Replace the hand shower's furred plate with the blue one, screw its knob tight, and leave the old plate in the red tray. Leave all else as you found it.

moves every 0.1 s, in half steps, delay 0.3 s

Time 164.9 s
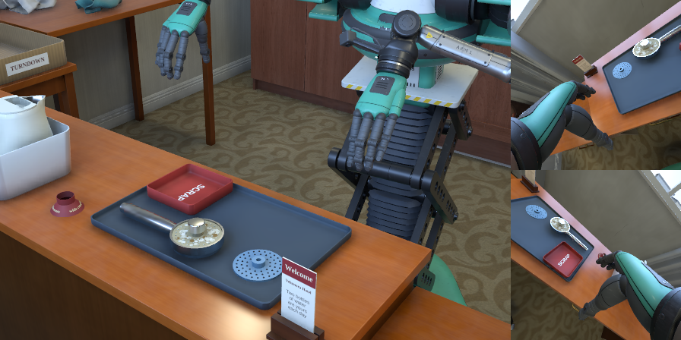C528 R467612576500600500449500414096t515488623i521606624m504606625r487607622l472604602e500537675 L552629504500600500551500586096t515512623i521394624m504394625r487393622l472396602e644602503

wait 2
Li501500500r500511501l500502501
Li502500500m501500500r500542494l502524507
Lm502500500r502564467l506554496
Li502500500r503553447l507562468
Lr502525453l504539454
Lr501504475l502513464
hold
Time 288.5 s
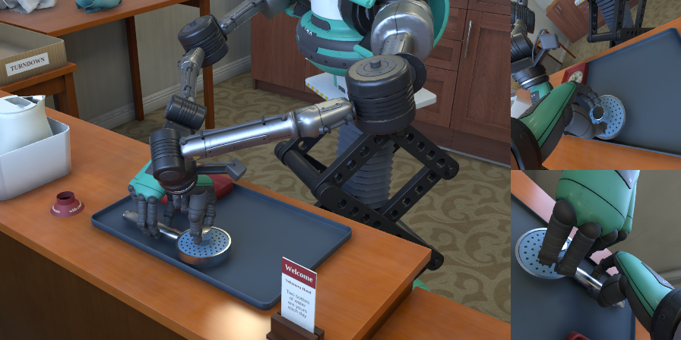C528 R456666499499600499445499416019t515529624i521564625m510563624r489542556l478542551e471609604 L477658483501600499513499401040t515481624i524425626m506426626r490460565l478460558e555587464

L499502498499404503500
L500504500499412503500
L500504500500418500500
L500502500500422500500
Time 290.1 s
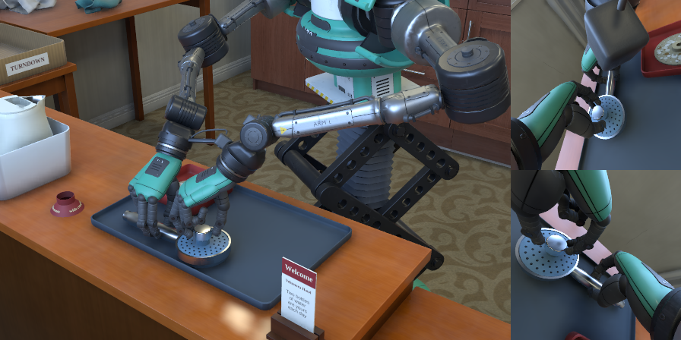C528 R456666499499600499445499416019t515529624i521564625m510563624r489542556l478542551e471609604 L478658483500600500600500492031t515476624i524431626m507430625r490459566l478460559e580583463

L497504499502582499500t500494499i499503499r500500499
L497502499502590499500t501487497i499505498m499503498r500500497l500500498
L496500500502598499500t501483495i499508498m499507497l501500497
L496500502503606501500t500485496i499508498r500500497
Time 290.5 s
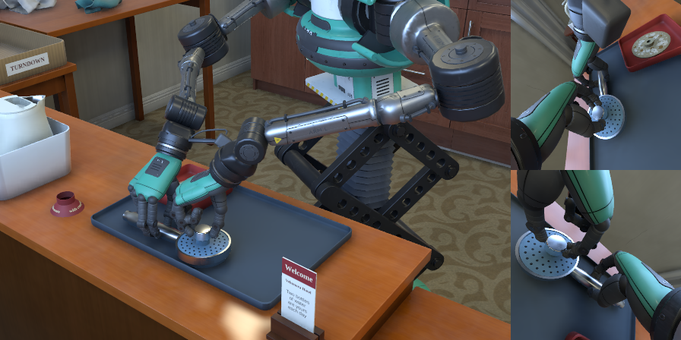C528 R456666499499600499445499416019t515529624i521564625m510563624r489542556l478542551e471609604 L478658483501600499585499448027t515475624i524432625m507432625r490460566l479461560e575582463

L494498502503614501500t500484496i499509498m500508498r500500497l501499497e404516509
L494498502502618499500i499509498m500507498r500500497
L494498502499618498500r500500497l500500498
L497498503499618498500r500500497l500500498e395506530
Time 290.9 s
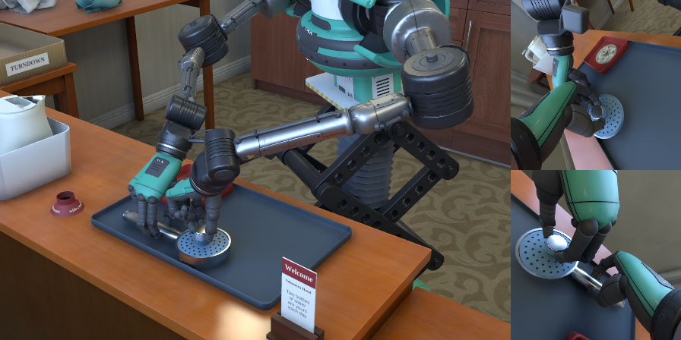C528 R456666499499600499445499416019t515529624i521564625m510563624r489542556l478542551e471609604 L478659483500600500540500408024t516473624i523434625m506434625r490460563l479461557e560586463

L497498503500618500500
L497500503499618498500t500483495r500499497l500499498
L497500503499618498500e429494533
L496498502499618498500
